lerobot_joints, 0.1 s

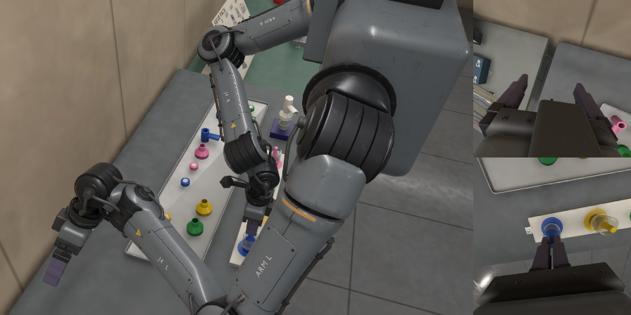R joints 61 -1 -123 109 -69 -37 21, 156 0 106, 0 0 -100, 0 -100 0, 11. L joints 12 29 -34 106 32 -95 8, 502 298 221, 33 35 -88, 16 -94 -31, 94. Torso joints 652. Base. Camera 100 701 1010, 12 -72 -68, -96 -25 9
{"right_j1.pos": 61.4, "right_j2.pos": -0.6, "right_j3.pos": -122.7, "right_j4.pos": 109.1, "right_j5.pos": -68.6, "right_j6.pos": -37.4, "right_j7.pos": 20.7, "right_grip.pos": 11, "left_j1.pos": 11.8, "left_j2.pos": 29.3, "left_j3.pos": -34.2, "left_j4.pos": 105.9, "left_j5.pos": 32.2, "left_j6.pos": -94.8, "left_j7.pos": 8.4, "left_grip.pos": 100, "t1.pos": 651.8, "forward.pos": 0.0, "left.pos": 0.0, "turn_left.pos": 0.0}

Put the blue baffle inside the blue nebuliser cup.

{"right_j1.pos": 60.7, "right_j2.pos": -0.4, "right_j3.pos": -123.4, "right_j4.pos": 107.6, "right_j5.pos": -67.0, "right_j6.pos": -37.8, "right_j7.pos": 18.9, "right_grip.pos": 0, "left_j1.pos": 11.8, "left_j2.pos": 29.3, "left_j3.pos": -34.2, "left_j4.pos": 105.9, "left_j5.pos": 32.2, "left_j6.pos": -94.8, "left_j7.pos": 8.4, "left_grip.pos": 100, "t1.pos": 651.8, "forward.pos": -0.1, "left.pos": 0.0, "turn_left.pos": 0.0}
